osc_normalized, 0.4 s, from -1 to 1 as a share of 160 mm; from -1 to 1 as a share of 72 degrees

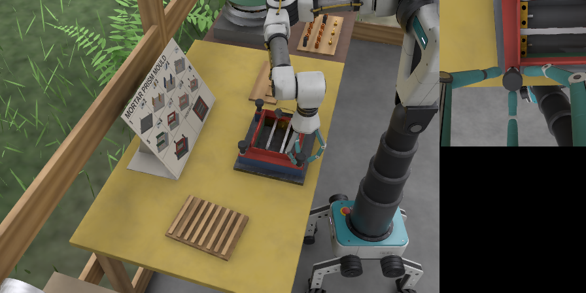R 353 114 101, 0 0 -100, -75 -66 0, 40, tips 0 -26 199, 23 14 199, -23 13 199. Base. Camera 536 1020 1166, 5 -67 -74, -100 -3 -4

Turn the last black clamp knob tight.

[0.000, 0.000, 0.001, 0.000, 0.000, 0.712, 0.54, 0.000, 0.000, 0.000, 0.000, 0.000, 0.000, 0.000, 0.000, 0.000, 0.000, 0.000, 0.000]
